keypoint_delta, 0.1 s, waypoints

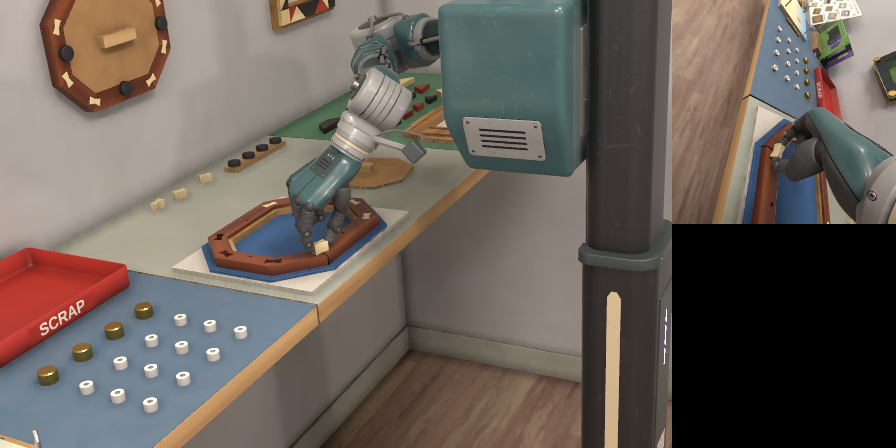R -75 529 1248, -16 96 22, -79 1 -61, 10, tips 15 28 125, 16 63 126, 7 45 63, -10 43 56, -22 42 51. Base. Camera 577, -4 38 93, 100 9 0

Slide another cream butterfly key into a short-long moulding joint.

R501503500490501494506501507t501507499i500494499m500500500r500500500l501499501 B500500500
